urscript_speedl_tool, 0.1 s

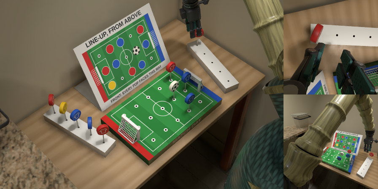R 234 1282 1466, 18 98 3, 24 -1 -97, 35. Camera 1462, 0 76 65, 100 0 0

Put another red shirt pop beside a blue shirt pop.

speedl(in_tool([0.110, -0.128, 0.029, -0.09, 0.02, 0.46]), a=5)
rq_move(174)
